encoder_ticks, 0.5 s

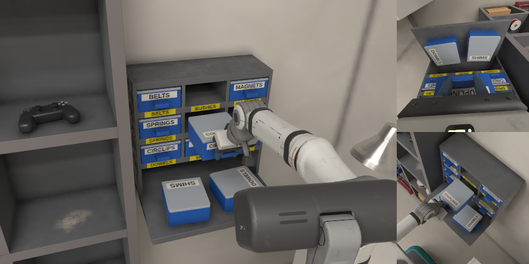R joints 0 -9 108 0 48 0, 527 -2 265, 53 0 -85, 0 100 -1, 44. Torso joints 367. Base. Camera -283 381 868, 81 -29 -51, -32 -95 3
2050,1949,3280,2047,2600,2043,44,367,0,0,2048

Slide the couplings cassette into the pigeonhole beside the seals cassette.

2051,1969,3264,2048,2590,2042,33,368,0,0,2048
